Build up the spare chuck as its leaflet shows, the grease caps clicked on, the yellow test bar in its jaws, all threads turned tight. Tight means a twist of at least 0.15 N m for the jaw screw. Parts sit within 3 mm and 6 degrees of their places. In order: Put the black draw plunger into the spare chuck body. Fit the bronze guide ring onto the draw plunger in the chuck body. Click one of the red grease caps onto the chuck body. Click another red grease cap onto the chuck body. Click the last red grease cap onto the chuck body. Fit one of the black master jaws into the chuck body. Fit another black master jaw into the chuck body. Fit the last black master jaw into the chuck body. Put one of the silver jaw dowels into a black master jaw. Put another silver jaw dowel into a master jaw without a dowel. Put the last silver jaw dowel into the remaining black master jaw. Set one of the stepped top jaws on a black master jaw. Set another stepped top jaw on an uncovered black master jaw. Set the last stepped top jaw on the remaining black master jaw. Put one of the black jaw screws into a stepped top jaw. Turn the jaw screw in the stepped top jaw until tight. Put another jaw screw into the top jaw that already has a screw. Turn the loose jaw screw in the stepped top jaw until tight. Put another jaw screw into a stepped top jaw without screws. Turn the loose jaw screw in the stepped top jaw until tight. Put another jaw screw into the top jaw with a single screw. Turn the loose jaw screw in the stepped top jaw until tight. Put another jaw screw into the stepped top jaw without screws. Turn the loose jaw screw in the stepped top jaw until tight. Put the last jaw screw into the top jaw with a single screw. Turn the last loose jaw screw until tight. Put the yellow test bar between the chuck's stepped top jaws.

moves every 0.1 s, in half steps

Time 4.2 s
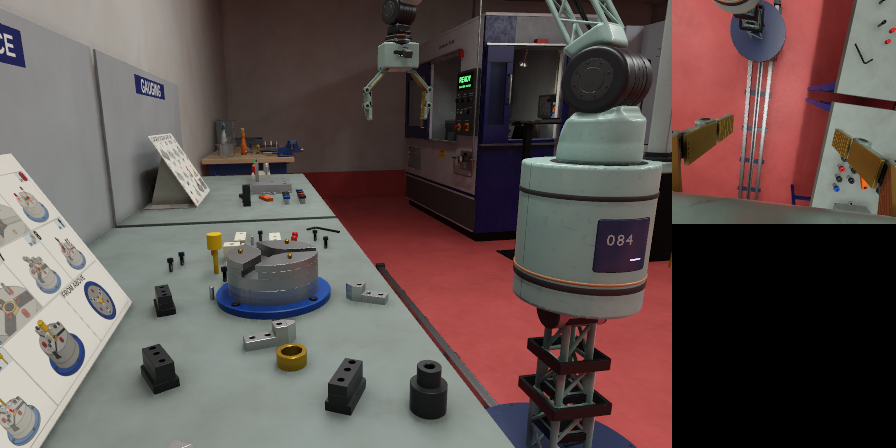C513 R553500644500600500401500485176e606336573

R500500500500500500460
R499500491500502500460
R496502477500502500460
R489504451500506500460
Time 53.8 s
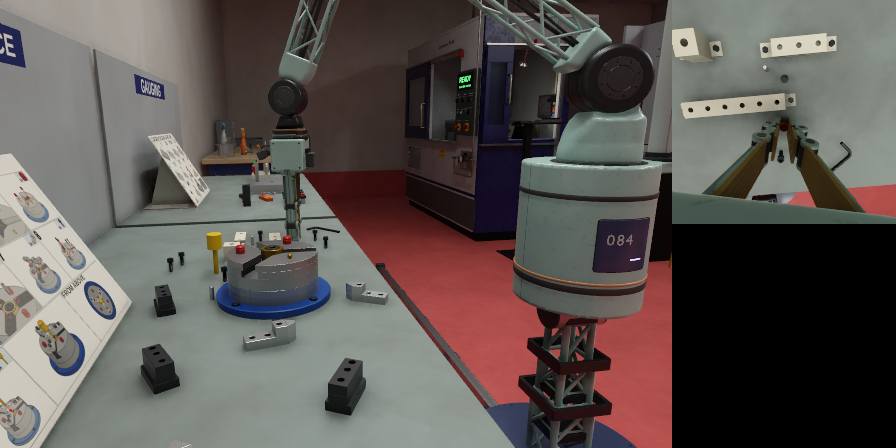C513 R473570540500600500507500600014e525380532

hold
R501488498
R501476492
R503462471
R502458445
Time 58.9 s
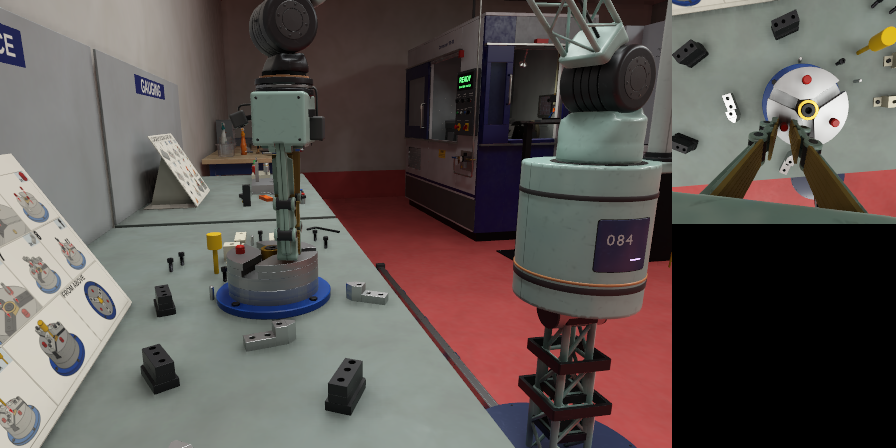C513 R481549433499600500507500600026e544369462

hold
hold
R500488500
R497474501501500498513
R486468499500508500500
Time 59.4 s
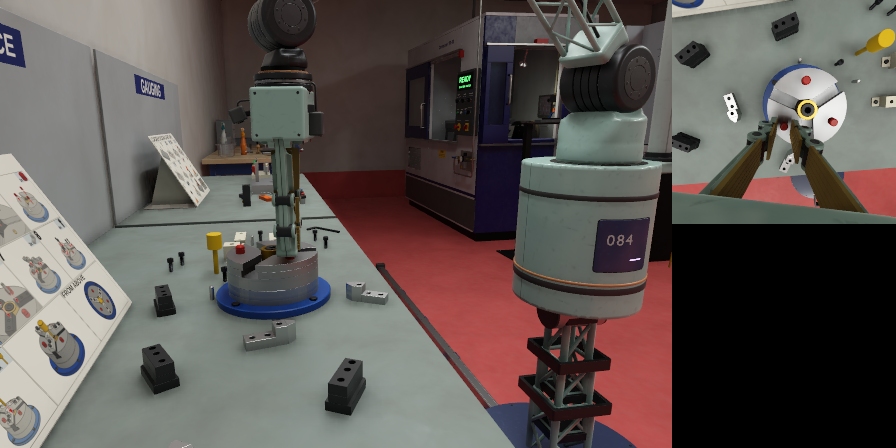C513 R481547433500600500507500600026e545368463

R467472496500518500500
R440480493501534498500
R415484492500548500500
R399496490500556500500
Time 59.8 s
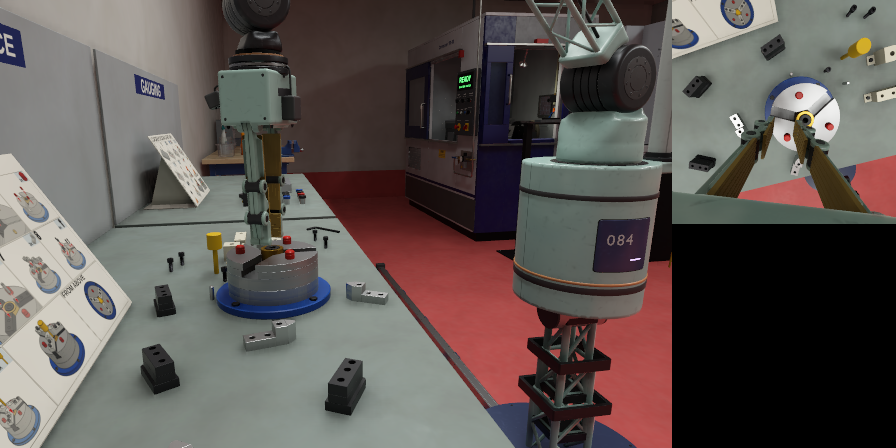C513 R470542431500600500530500595039e542370464

R392502489500560500500
R392512490499562502500
R392522489499560504500
R397532489500558504500
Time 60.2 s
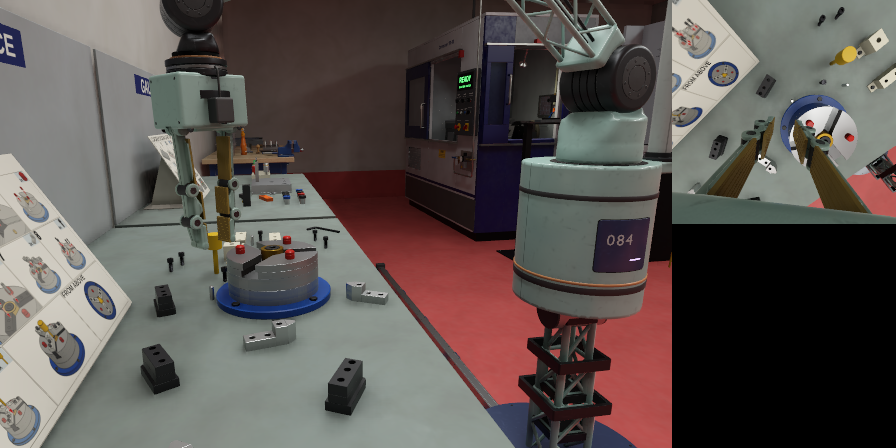C513 R448543429502600500567498574039e531383463

R400544491500554504500
R418556491500546506500
R438562493498534506500
R465554495498520506500
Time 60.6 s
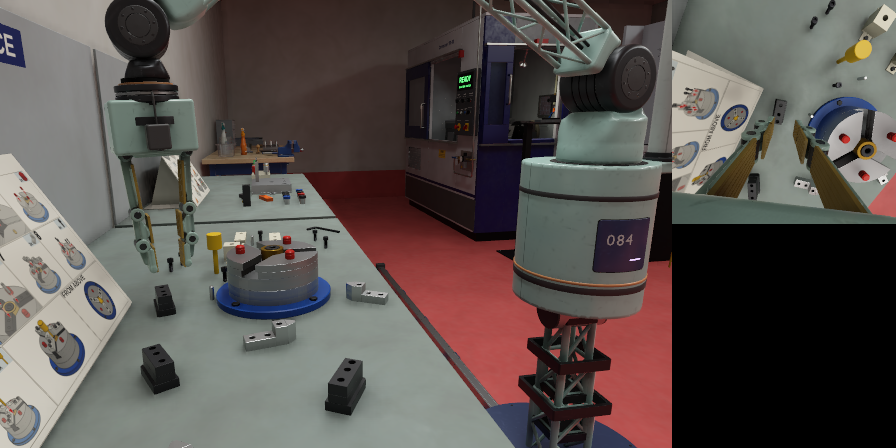C513 R431553428503600501588497548039e519401462

R484540498
R496518499500502506500
hold
R500502500499500504500
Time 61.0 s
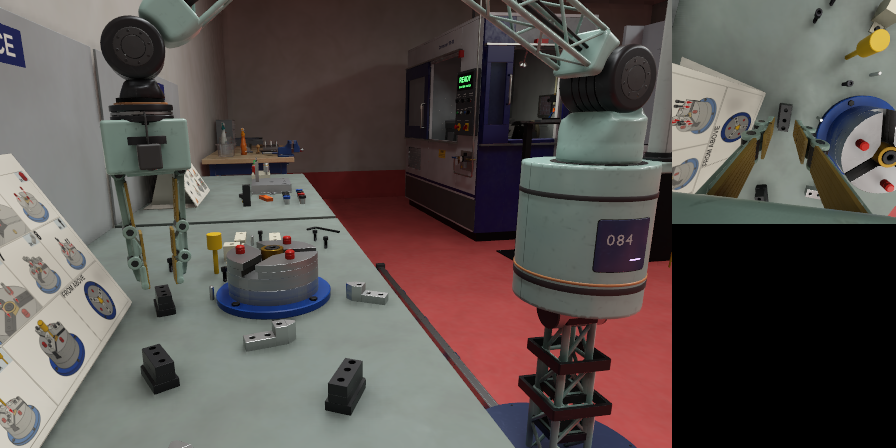C513 R429559427501600501590499544039e517405461

R500500500
hold
hold
hold
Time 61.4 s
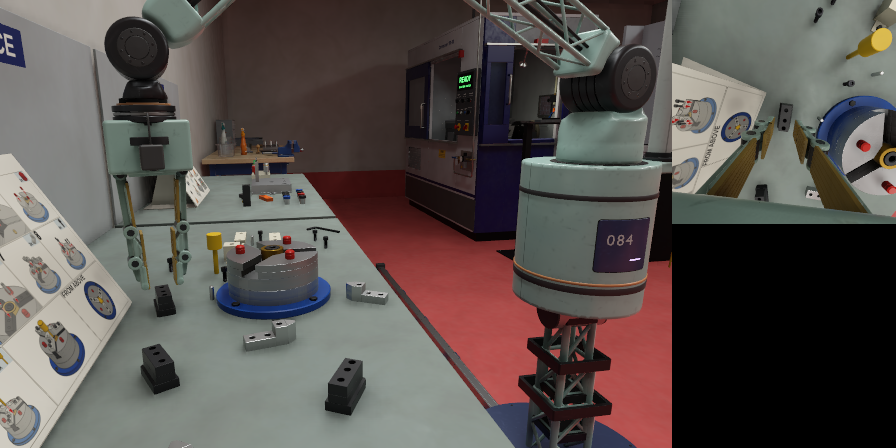C513 R429559427500600500590500544039e518404461

hold
R500500500
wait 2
R500510500
R500520500500502500500
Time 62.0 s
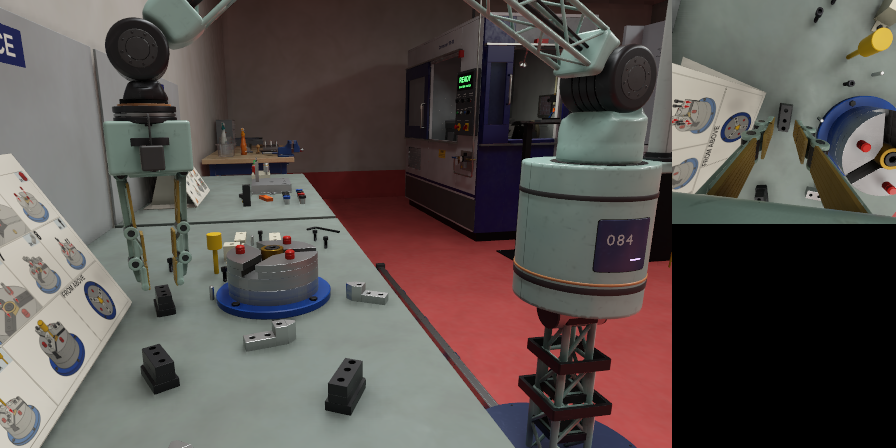C513 R429560427500600500590500544039e517404461

R500528500
R500528500
R500520500
R500512500
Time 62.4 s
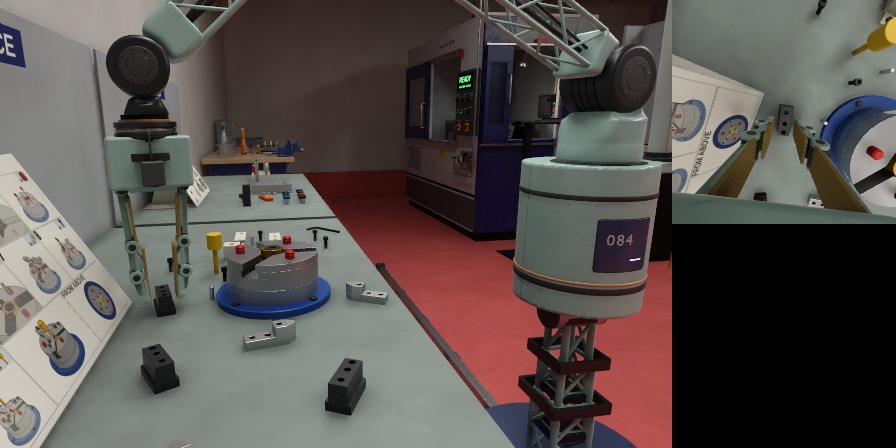C513 R429565427500600500590500543039e516407461

hold
R500500500500500500473
hold
hold
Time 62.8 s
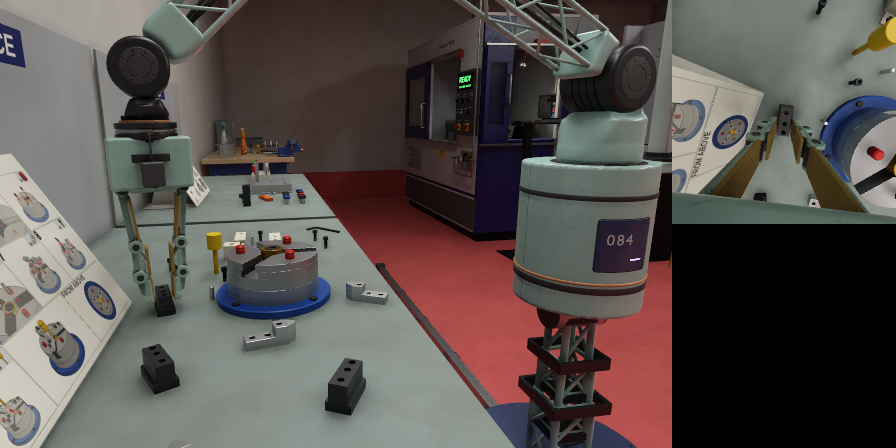C513 R429565427500600500590500543022e516408461

hold
hold
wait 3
R502488501
R502470501
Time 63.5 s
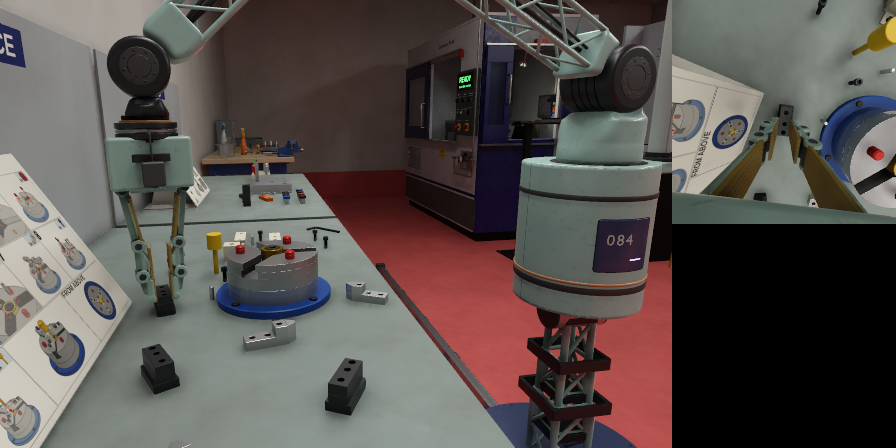C513 R429565427500600500590500543021e516407461

R504440506500498500500
R511416515
R523410533500494500500
R534414550501492498500
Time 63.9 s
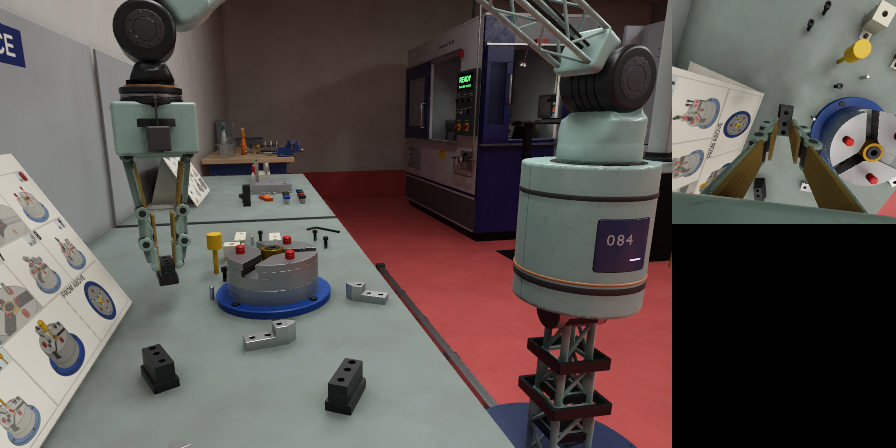C513 R432550431499600500589501545021e522395464

R546432568501488498500
R554450580501486496500
R561472585501486496500
R562486587503486497500
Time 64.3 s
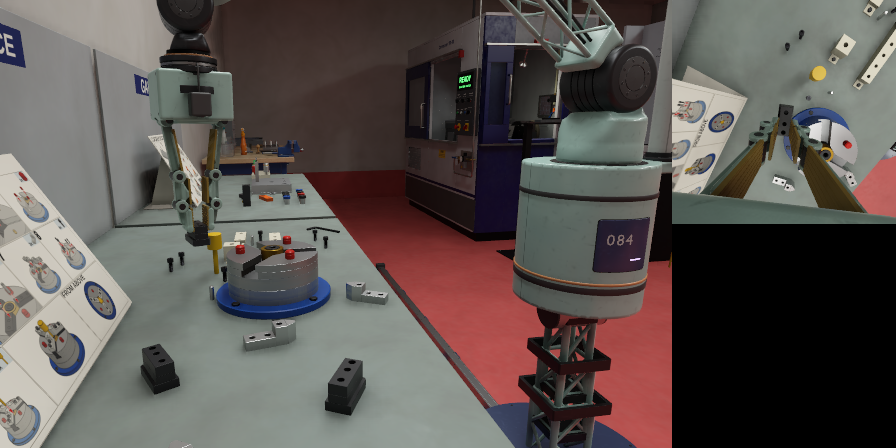C513 R443539446498600499584502554021e530379475

R560500586504486495500
R556510580504486495500
R542520562503488497500
R529524542503492497500
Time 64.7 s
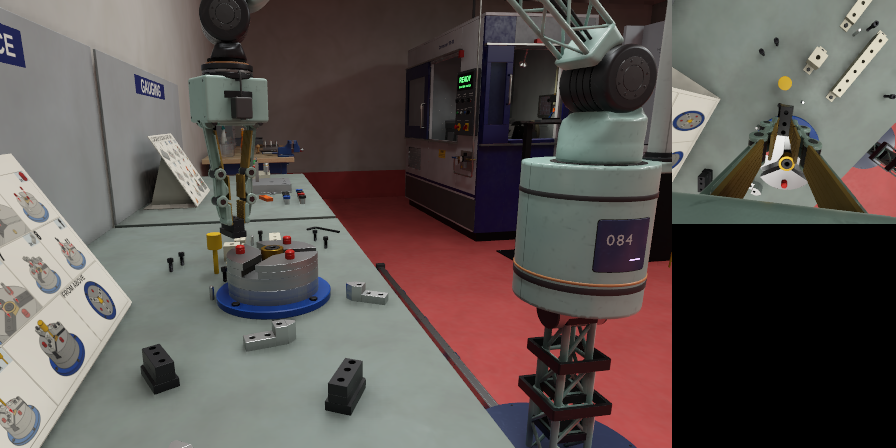C513 R454542462499600499579502562021e534372483

R515526521
R504530506
R501518498
R499504497
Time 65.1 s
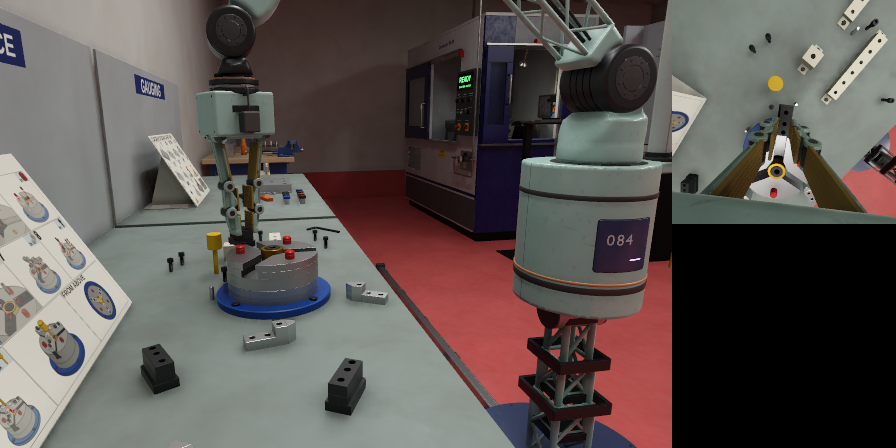C513 R456547465501600500578499563021e532374483

hold
hold
hold
hold
hold
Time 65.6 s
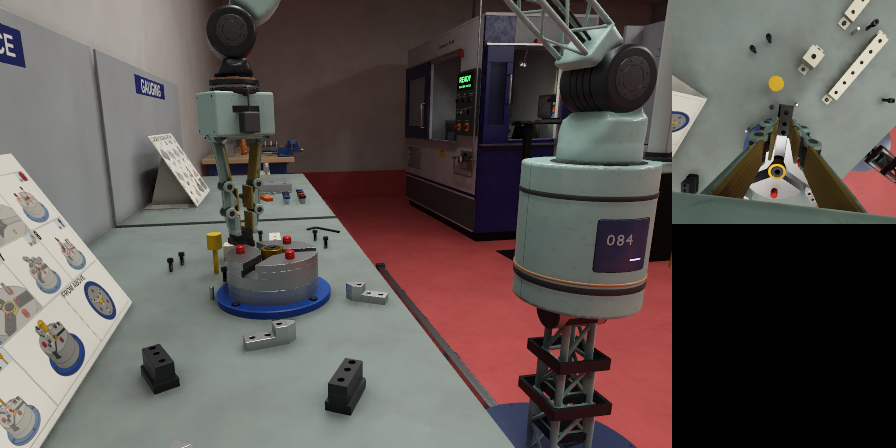C513 R456547464500600500578500563021e532374483

R504506495
R508514490
R511512489
R510504491
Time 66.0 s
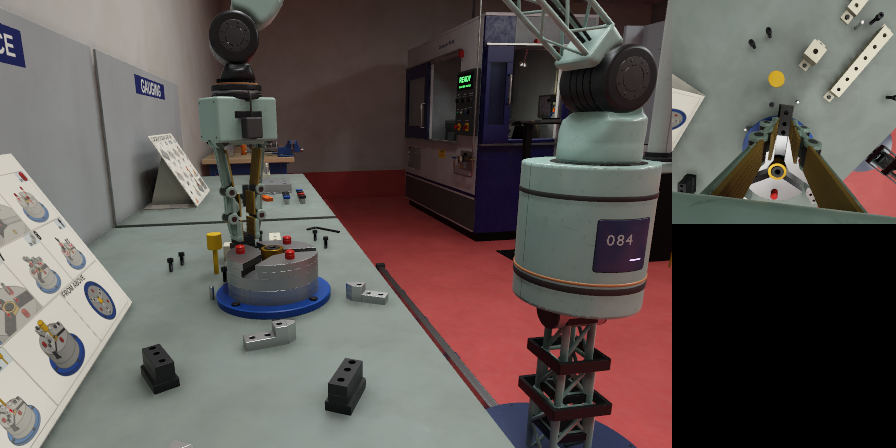C513 R457549463500600500578500563021e532375482

R506500496
R503502497
R501504498
R501504498
